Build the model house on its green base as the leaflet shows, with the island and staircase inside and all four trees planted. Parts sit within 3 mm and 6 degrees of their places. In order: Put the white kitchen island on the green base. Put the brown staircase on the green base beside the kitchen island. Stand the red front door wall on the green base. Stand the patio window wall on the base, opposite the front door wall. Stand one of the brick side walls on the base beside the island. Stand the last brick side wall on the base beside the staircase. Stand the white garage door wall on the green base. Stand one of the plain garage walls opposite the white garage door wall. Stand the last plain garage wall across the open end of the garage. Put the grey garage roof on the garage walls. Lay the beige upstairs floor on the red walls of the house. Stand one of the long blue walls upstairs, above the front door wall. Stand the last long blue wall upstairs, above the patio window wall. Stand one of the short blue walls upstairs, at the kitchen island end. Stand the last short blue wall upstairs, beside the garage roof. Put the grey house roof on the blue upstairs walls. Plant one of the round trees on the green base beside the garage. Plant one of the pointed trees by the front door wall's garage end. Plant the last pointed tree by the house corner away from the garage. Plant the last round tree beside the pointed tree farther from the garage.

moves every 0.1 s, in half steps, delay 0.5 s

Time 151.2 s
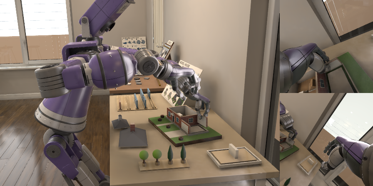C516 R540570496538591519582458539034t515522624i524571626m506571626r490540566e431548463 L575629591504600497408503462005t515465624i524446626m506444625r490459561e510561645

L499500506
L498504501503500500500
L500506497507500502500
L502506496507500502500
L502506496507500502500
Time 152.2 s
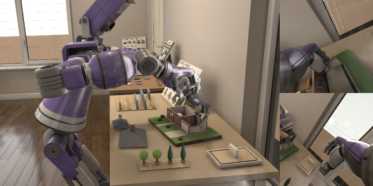C516 R540570496538591519582458539034t515522624i524571626m506571626r490540566e431548463 L575633592503600501408503462005t515465624i524446626m506444625r490459561e510563642

hold
hold
Lt501498500i500502500m500501500
Lt501500500i500501500m500501500
Lt500501500i500499500m500499500
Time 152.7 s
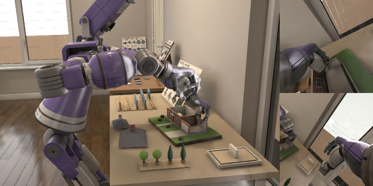C516 R540570496538591519582458539034t515522624i524571626m506571626r490540566e431548463 L575634591502600504407504462005t515465624i524446626m506444625r490459561e510564640

Lt500501500i500498500m500498500
hold
Li500499500
Lt500502500i500495500m500497500r500500502
Lt500501499r500501503
Lr500501504
Lt500499500
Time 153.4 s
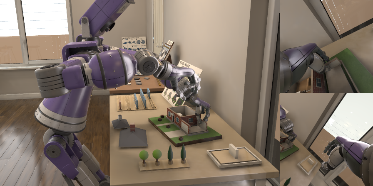C516 R540570496538591519582458539034t515522624i524571626m506571626r490540566e431548463 L575634591502600504407504462008t515467625i524444626m506443625r490459561e510564640

L500492500i500500499
L500480500r500500501
L500460500
L500440500e506462511
L500442500
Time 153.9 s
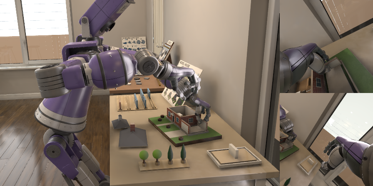C516 R540570496538591519582458539034t515522624i524571626m506571626r490540566e431548463 L575634591502600504407504462013t515468624i524440626m506440625r490460564e510564640

L500466500
L500488500
hold
hold
L500500500
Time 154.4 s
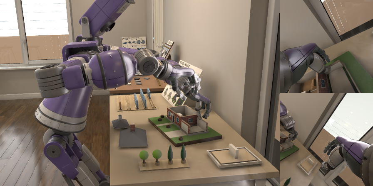C516 R540570496538591519582458539034t515522624i524571626m506571626r490540566e431548463 L575626591503600504407504462012t515467624i524440625m506440625r490460566e511559642

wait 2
L495488519500516500500t500501500i500499500m500499500
L492476540500534500500t500502500i500498500m500498500
L485476561498552501500
L477482573498564501500t500502500i500497501m500497501e466474626
L469486579498568501500t500502500e453474626
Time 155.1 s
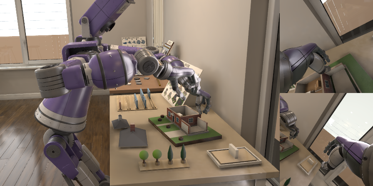C516 R540570496538591519582458539034t515522624i524571626m506571626r490540566e431548463 L575621591502600504407504462012t515467624i524440625m506440625r490460566e511556642

L463492579500568503500t500502500i500498500m500497500e444480615
L461494578500570503500t500502500e438482604
L457496577500568503500t500502500i500499500e438482586
L456496572498564501500i500498500m500499500e440484572
L455498568498560501500
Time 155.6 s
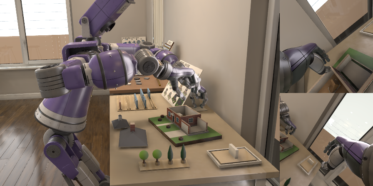C516 R540570497538590519581457539034t515522624i524571626m506571626r490540566e431548463 L571616605504600503400504504017t515469624i524437626m506437625r490460566e506551664

L450500569500562503500t500502500i500498500m500498500
L449498567500562503500
L442502571500564503500t500502500i500498500m500498500
L433502573500566503500
L426502573500568503500t500501500
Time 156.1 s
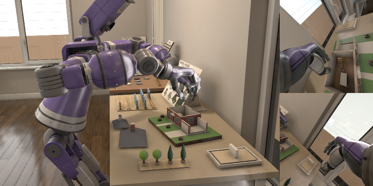C516 R540570496538590519581457539034t515522624i524571626m506571626r490540566e431547463 L559615625503600501421502562022t515472624i524435625m506434625r490460566e490546690

L421504574500570503500
L417506572500570503500e467502519
L412506572500570503500
L409504572501568504500
L402506572503570503500
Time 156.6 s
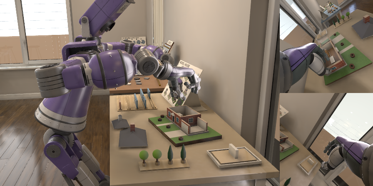C516 R540570496538591519581457539034t515522624i524571626m506571626r490540566e431547463 L543615644503600500470501595027t515474624i524432625m506432625r490460566e476551702

L396510572503570503500
L395510570503568503500
L395510567503566503500
L391514565503566503500
L387516564503564503500
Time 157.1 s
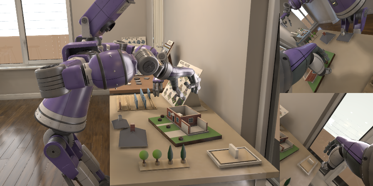C516 R540570496538591519581457539034t515522624i524571626m506571626r490540566e431548463 L516616665502600499540501592027t515474624i524432625m506432625r490460566e461552709

L388516562501562502500
L395520557501556502500
L402524551503550503500
L421526539503540503500
L448528524501528502500
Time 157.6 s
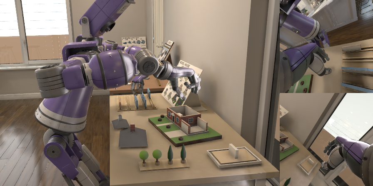C516 R540570496538591519581457539034t515522624i524571626m506571626r490540566e431548463 L490619682501600499583499556027t515474624i524432625m506432625r490460566e448552713

L471522516501516502500
L488510507
hold
hold
hold
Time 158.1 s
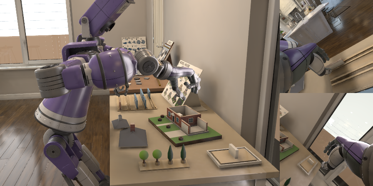C516 R540570496538590519581457539034t515522624i524571626m506571626r490540566e431548463 L464626695501600500599499513027t515474624i524432625m506432625r490460566e426549714

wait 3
L500514500
L500528500
L500538500500502500500
L500540500
L500534500
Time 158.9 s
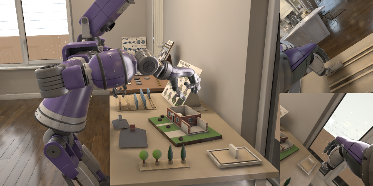C516 R540570496538591519582458539034t515522624i524571626m506571626r490540566e431548463 L462627696500600500599500510027t515474624i524432625m506432625r490460566e425549714

L500520500
L500510500
hold
hold
Lt500497500i500503500m500502500
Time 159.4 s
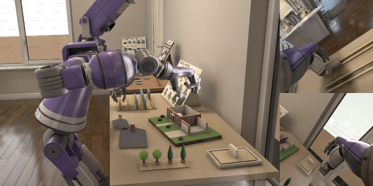C516 R540570496538591519582458539034t515522624i524571626m506571626r490540566e431548463 L462637696500600500600500509027t515474624i524432625m506432625r490460566e430551715

Lt500495500i500505500m500505500
Lt500495500i500505500
Lt500495500i500505500m500505500
Lt500496500i500505500m500505500
Lt500496500i500506500m500505500
Lt500496500m500505500
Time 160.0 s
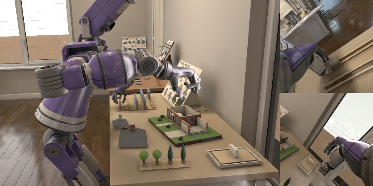C516 R540570496538591519582458539034t515522624i524571626m506571626r490540566e431548463 L462638696500600500600500509025t515473624i524433625m506433625r490460566e430551715

Lt500497499i499502499m500501499
Lt501490497i499505498m500504498r500500498
Lt501487496i499506498m500505498r500500497
Lt501486495i499508497m500507497
Lt501486495i498508497m499507497r500500497
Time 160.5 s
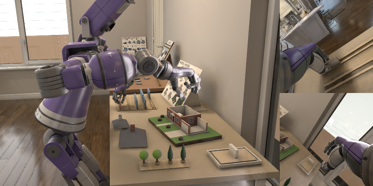C516 R540570496538591519582458539034t515522624i524571626m506571626r490540566e431548463 L462638696500600500600500509009t515466624i524442626m506441625r490460566e430551715

Lt501488495r500500497
Lt501489496i498507498m499506498
Lm500505498r500500497
L500498500i499506498
L500492500t501490497r500499497
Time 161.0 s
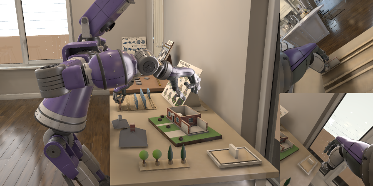C516 R540570496538591519582458539034t515522624i524571626m506571626r490540566e431548463 L462638696500600500600500509003t515462624i524444625m506443624r490460563e430551715

L500480500
L500454500t501491497i499505498m500504498r500499498
L500432500r500499499
L499424498t501491497
L500428500i499504499r499499499
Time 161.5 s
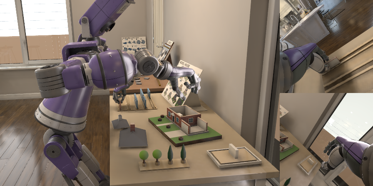C516 R540570496538591519582458539034t515522624i524571626m506571626r490540566e431548463 L462638696500600500600500509003t515462624i523444625m506444625r490460559e430551715

L500456500r499499499
Lt501492498
hold
Lm500503499
Lt501493498
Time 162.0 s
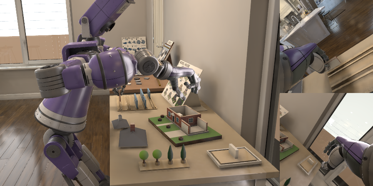C516 R540570496538591519581457539034t515522624i524571626m506571626r490540566e431548463 L462622696500600501600500509004t515463624i523444625m506444624r490458556e424548714

Lt500494498i500504499
hold
Lt500495499i500503499m500503499r500500501
L503496497500498500500t500496499i499502499m500502499
L518486480500488500500r501501502
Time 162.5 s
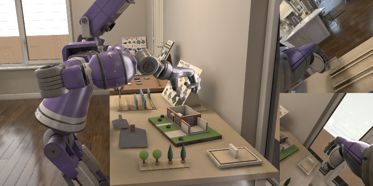C516 R540570496538591519582458539034t515522624i524571626m506571626r490540566e431548463 L462618696500600500600500509004t515463624i523444625m506444625r489457556e422547714

L537474460500478500500t500497499
L559474436500464500500i500501499r500501502
L574478419500454500500r500500502
L582482410498448501500t501496499
L582486408498448501500t501494498i500503499
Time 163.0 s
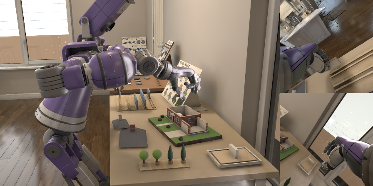C516 R540570496538591519581458539034t515522624i524571626m506571626r490540566e431548463 L463617694500600500599500513005t515464624i523444625m507443625r490457557e424548714

L582490408500448500500t501493497m499503498r500500499e576510489
L582490408499448498500r500499498e571506486
L582492410499448498500t501492498i499504499m499505498r500499497e570502482
L582494408499446498500t501489497i499506499m500506498
L583494409499448498500t501486496i498507498m500507497
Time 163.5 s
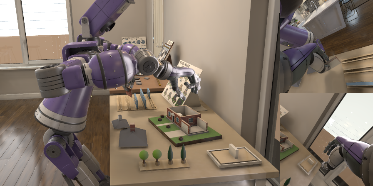C516 R540570496538591518582458539034t515522624i524571626m506571626r490540566e431548463 L483611673499600501586501551005t515464624i524444625m507444625r490458559e443552714

L582496408499448498500t501487496m500506497
L582498410499448498500t501490497i499505498m500505498
L583500409499446498500t501492497i499504498m500504498e560504466
L585502408499446498500t501493498i500503499e562500462
L582502410497448497500t500495498m499503498e560498459
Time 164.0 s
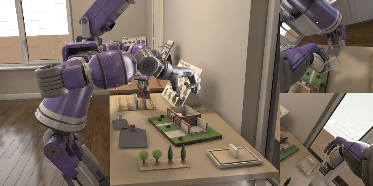C516 R540570496538591518582458539034t515522624i524571626m506571626r490540566e431548463 L505609648498600501551500586003t515463624i524444625m506444625r490457556e463553709

L583502409497448497500m499503499
L582504410500448497500t500495499i499503499r500500501
L582506410500448497500t500493498
L582508408497448497500e560488431
L582512410497448497500
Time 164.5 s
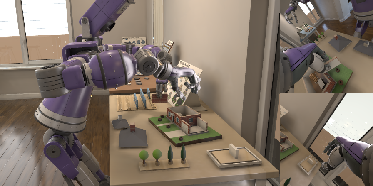C516 R540570496538591518582458539034t515522624i524571626m506571626r490540566e431548463 L525609625497600500509501600004t515463624i524444625m507444624r490457556e477554701

L581516413499448496500t501494498
L572524421500454497500
L564524430500460497500t501495499r500501500
L546528452500472497500
L527530473500482497500
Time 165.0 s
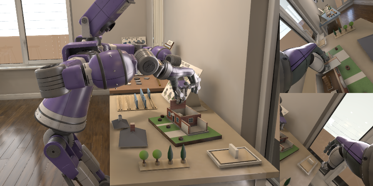C516 R540569496538591518581457539034t515522624i524571626m506571626r490540566e431548463 L547610601498600498462501592004t515463624i524444625m506444625r490457557e495553685

L512520490
Lt500495499m500502499r500500501
L501502502500500497500t500496499i500502500
Lr500500502
Lt500497499i500501499m500501499
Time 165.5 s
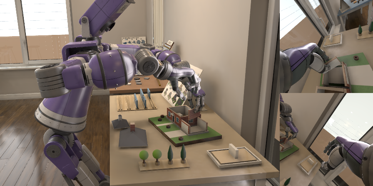C516 R540570496538591518582458539034t515522624i524571626m506571626r490540566e431547463 L564617583498600497432501573004t515464624i524444625m506444625r490458557e506554664

Lr500501502
Lt500498499m501500500r500501502
Lt500497499m500501500r500501502
Lt500494498i499503499m500503499r500500501
Lt501492498m499504498r500499499
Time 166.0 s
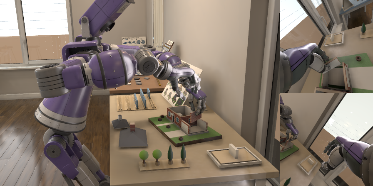C516 R540570496538591519582458539034t515522624i524571626m506571626r490540566e431547463 L565618582500600497431502572005t515464625i524444626m506444625r490458559e507555661

Li499504499r500499497
L503498500504502502500t501492498
L506498501507504505500r500499497
L503506500504504505500t501493498e506494488
L500516500t501494498
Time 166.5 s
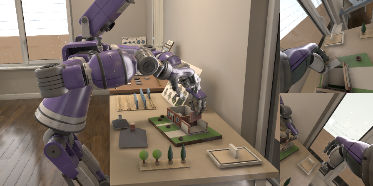C516 R540570496538591519582458539034t515522624i524571626m506571626r490540566e431547463 L565618582500600497431502572004t515463624i524444625m506444625r490459561e507555661

L500520500t500495498i500503499m500503499
L500522500500502500500r500500501
L502518493500516500500
L504512486500530500500t501494498
L506508485500536500500t501493498i499503499
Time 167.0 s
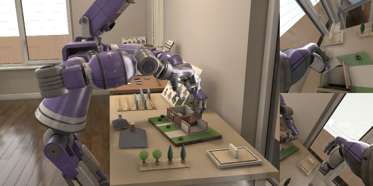C516 R540570496538591519582458539034t515522624i524571626m506571626r490540566e431548463 L565620582497600500432498573004t515463624i524444625m506444625r490457557e508555660

L506508485500534500500r500500499
L506510488500528500500m500504498
L502512490500522500500t501493498
L502512493502520499500r500500499
L502516493502518499500
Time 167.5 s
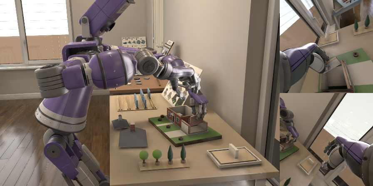C516 R540570496538591519582458539034t515522624i524571626m506571626r490540566e431548463 L566624580497600501444498583004t515464624i524444625m506444625r490457558e508559657

L501522494500510500500
L500530497
L500524500
L500518500
L501514502
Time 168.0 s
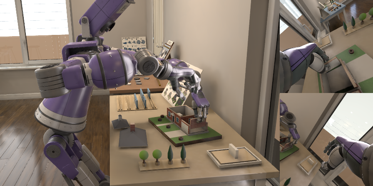C516 R540570496538591518582458539034t515522624i524571626m506571626r490540566e431548463 L567627577498600502467498594004t515463624i524444625m506444625r490457556e509565648

L500512500
hold
hold
hold
hold
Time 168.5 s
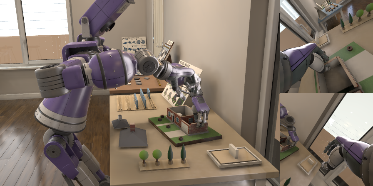C516 R540570496538591519582458539034t515522624i524571626m506571626r490540566e431548463 L567634577497600502468498595004t515463624i524444625m506444625r490457556e508569646

hold
Lt500496499i500502499m500502499
Lt500499500i500501500m500501500
Lt500501500i500499500m500499500
Lt500501500i500498500m500498500
Lt500502500i500497500m500497500
hold
Li500498500m500498500r500501502
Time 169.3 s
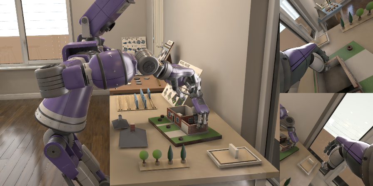C516 R540570496538591519582458539034t515522624i524571626m506571626r490540566e431548463 L567634577498600502468498595005t515464624i524444625m506444625r490457556e508570646

Li500498500r500501505
L500494500m500499500r500501505e503490503
L500480500r500501506e505482506
L500460500r500501505e504474512
L500440500r500501504e506466513
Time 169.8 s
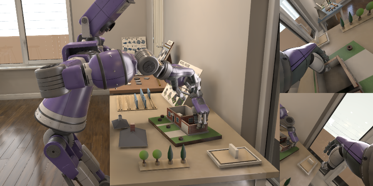C516 R540570496538591519582458539034t515522624i524571626m506571626r490540566e431548463 L567634577498600502468498595010t515466624i524441625m506441625r490457556e508570646

L500440500
L500464500m500499500
L500488500
hold
hold
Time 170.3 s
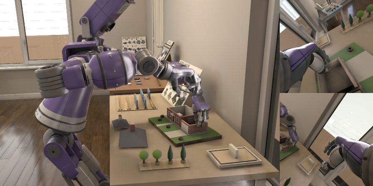C516 R540570496538591519581458539034t515522624i524571626m506571626r490540566e431548463 L567628577498600502468498595012t515467624i524439625m506440625r490459565e509564648

hold
Rt500499500i499502500m500500499
Rt500492501i498510501m500492495
Rt500480501i496521501m499478478
Rt501474500i494528499m500473459
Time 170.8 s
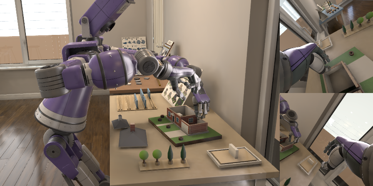C516 R540570496538591519582458539034t515522624i524571626m506571626r490540566e431548463 L567621577498600502468498595012t515467624i524439625m506439625r490460566e509562649

Rt500474498i494520498m501482460
Ri495513497
Rt500492498m500500489
hold
Rm500501497
R503504516498496501500t500501500i500498500 L496494514499498498500
R508512545498488504500t500506502i500494502m500500498r500500499 L485484538496492498500
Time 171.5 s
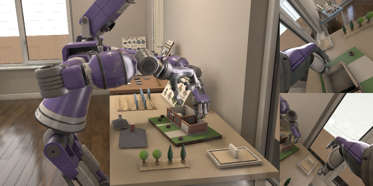C516 R540570496538591519582458539065t515492624i517602625m506543582r490540566e431548463 L567621577498600502468498595012t515467624i524439625m506439625r490460566e509562649

R512522578497480505500t500502500i500498500m500500499r500500501 L475472567493484498500
R514528602495476507500t500505501i500499500 L468464591490480498500e464472617
R511532615495472507500t500506500i500494499m500500501r500500501 L462460603489478496500
R505534620495470509500t500507500 L459458605491476495500
R498534618494470508500t500510500i500495498 L460456602491476495500
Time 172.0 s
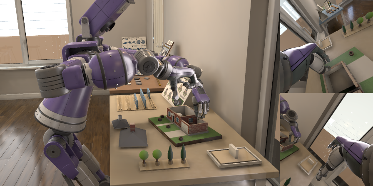C516 R540570497538591519581458540070t515488623i515603625m506543575r490540566e432548463 L566621578498600502467498594012t515467624i524439625m506439625r490460566e509561651

R492536617492470506500t500503500i500502499 L460456602492478496500e420476596
R487536617492470506500t500510501i500494501m500500498r500500499 L460458602492478496500e413476586
R481536619494468508500t500503500i500496500m501500500r500501500 L459458605491476495500e403482581
R474536617494468505500t500508500i500490500e592508531 L459458605492476494500e397486570
R468538613494470505500t500509500i500490500m500500501e589506536 L460458602492476494500e395490557
